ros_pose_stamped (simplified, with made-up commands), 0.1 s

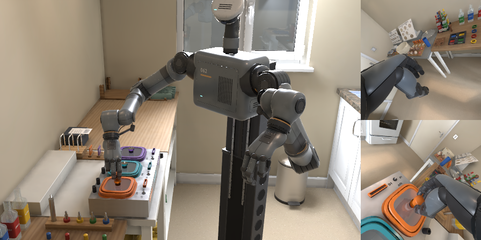R 505 -179 1013, -1 -1 -100, 58 81 -1, 24, tips 16 26 123, 25 67 125, 6 65 125, -13 40 61. L 455 436 1239, 0 -1 -100, -100 -1 0, 36, tips 17 -20 124, 26 -73 124, 6 -73 124, -13 -40 67. Base. Camera 1254 956 1767, -65 -67 -36, -72 69 1
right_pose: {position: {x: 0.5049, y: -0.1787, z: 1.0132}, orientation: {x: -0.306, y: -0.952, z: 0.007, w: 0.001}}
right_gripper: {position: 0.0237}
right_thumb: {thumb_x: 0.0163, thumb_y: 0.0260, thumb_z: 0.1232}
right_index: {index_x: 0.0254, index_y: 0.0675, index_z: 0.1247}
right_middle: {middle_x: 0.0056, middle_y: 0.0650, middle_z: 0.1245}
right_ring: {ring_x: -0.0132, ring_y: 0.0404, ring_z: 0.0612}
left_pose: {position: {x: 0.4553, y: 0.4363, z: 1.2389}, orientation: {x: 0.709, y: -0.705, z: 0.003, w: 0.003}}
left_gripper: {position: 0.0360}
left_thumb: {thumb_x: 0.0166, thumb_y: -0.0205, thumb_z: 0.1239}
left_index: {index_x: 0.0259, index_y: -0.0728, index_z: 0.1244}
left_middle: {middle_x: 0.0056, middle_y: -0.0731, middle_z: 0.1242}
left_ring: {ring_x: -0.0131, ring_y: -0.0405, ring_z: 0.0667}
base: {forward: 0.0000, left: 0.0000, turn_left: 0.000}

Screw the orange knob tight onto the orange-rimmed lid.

right_pose: {position: {x: 0.5039, y: -0.1766, z: 1.0131}, orientation: {x: -0.523, y: -0.852, z: 0.002, w: 0.001}}
right_gripper: {position: 0.0088}
right_thumb: {thumb_x: 0.0179, thumb_y: 0.0317, thumb_z: 0.1220}
right_index: {index_x: 0.0255, index_y: 0.0636, index_z: 0.1239}
right_middle: {middle_x: 0.0056, middle_y: 0.0626, middle_z: 0.1233}
right_ring: {ring_x: -0.0132, ring_y: 0.0414, ring_z: 0.0592}
left_pose: {position: {x: 0.4550, y: 0.4358, z: 1.2394}, orientation: {x: 0.709, y: -0.705, z: 0.003, w: 0.002}}
left_gripper: {position: 0.0365}
left_thumb: {thumb_x: 0.0165, thumb_y: -0.0205, thumb_z: 0.1239}
left_index: {index_x: 0.0259, index_y: -0.0731, index_z: 0.1244}
left_middle: {middle_x: 0.0056, middle_y: -0.0738, middle_z: 0.1243}
left_ring: {ring_x: -0.0132, ring_y: -0.0404, ring_z: 0.0668}
base: {forward: -0.0001, left: 0.0000, turn_left: 0.000}
